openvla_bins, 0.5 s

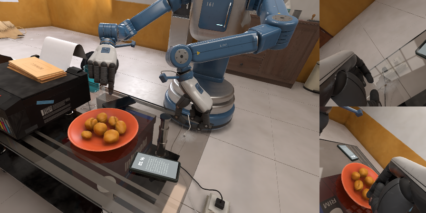R -215 -70 760, -7 96 27, 11 28 -95, 0, tips 29 63 114, 25 68 177, 9 62 106, -14 57 94, -31 55 85. L 114 79 715, -20 80 57, -87 -41 27, 9, tips 25 -45 154, 25 -88 157, 9 -62 105, -14 -57 94, -30 -55 85. Camera 474, 9 -84 -53

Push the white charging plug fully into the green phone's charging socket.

128 128 128 128 128 128 0 128 128 128 128 128 128 128 128 128 128 128 128 128 128 128 124 149 138 144 115 158 7 128 129 128 128 128 128 127 128 128 128 127 128 128 128 127
